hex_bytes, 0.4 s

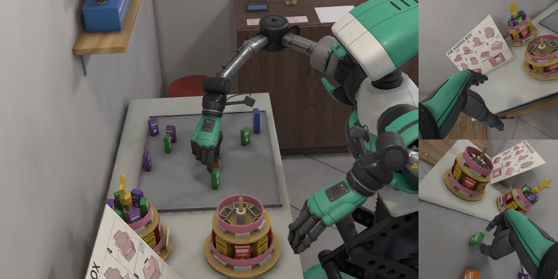R -42 916 1203, 0 100 0, -33 0 -94, 19, tips 15 23 124, 15 71 126, 7 44 74, -10 41 66, -21 39 60. L 178 749 740, 0 100 0, 99 0 14, 96, tips 15 12 123, 21 -106 124, 4 -106 125, -13 -107 122, -28 -104 102. Base. Camera 1009, -3 57 82, 100 6 0

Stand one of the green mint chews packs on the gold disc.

8077F98DB800800800CB8800800800800800800800800800800800800800800800800800800800800800000800800800800800800800800800800800800800800800800800800
